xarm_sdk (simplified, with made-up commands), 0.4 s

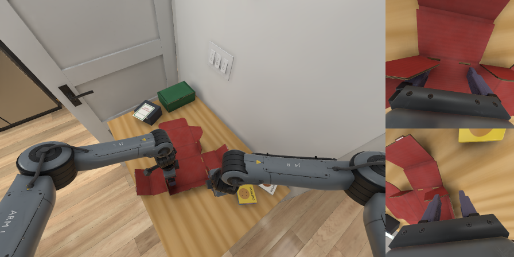R 439 -72 80, 25 9 -96, -92 -30 -27, 44. L 487 128 15, 0 0 -100, 95 33 0, 88. Base. Head 4 55. Camera 233 5 772, 58 4 -82, 6 -100 0
right.set_servo_cartesian([439.2, -71.7, 79.6, -164.4, 0.3, -72.0])
right.set_gripper_position(402)
left.set_servo_cartesian([486.7, 128.2, 14.8, 180.0, 0.1, 109.0])
left.set_gripper_position(795)
base.move(0.0, 0.0, 0.0)
head.move(3.6, 54.8)

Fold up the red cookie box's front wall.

right.set_servo_cartesian([454.1, -67.8, 70.7, -165.2, 0.3, -72.1])
right.set_gripper_position(404)
left.set_servo_cartesian([482.8, 128.1, 2.7, 180.0, 0.1, 107.9])
left.set_gripper_position(799)
base.move(-0.1, 0.0, 0.0)
head.move(3.5, 54.8)
